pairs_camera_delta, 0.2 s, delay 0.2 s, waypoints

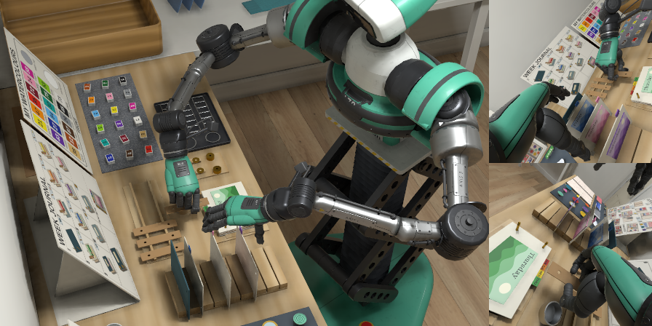R -135 108 2019, -1 74 67, 32 64 -70, 9, tips 18 29 107, 18 64 108, 6 43 65, -10 41 58, -22 41 53. L -20 145 1777, -21 64 74, 93 36 -5, 96, tips 15 12 123, 21 -106 124, 4 -106 125, -13 -107 122, -28 -104 102. Base. Camera 1553, 1 -71 -70

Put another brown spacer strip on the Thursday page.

R: position x=+100 y=+8 z=-7 rotation rx=+0.0 ry=+0.2 rz=-0.3 grip=-9 thumb thumb_x=+0 thumb_y=+5 thumb_z=-2 index index_x=+1 index_y=-5 index_z=-2 middle middle_x=+0 middle_y=+1 middle_z=-1 ring ring_x=+1 ring_y=-1 ring_z=+0 little little_x=+1 little_y=+0 little_z=+0 | L: position x=-1 y=+0 z=-1 rotation rx=+0.1 ry=-0.4 rz=-0.6 | base forward=+0 left=+0 turn_left=+0.0
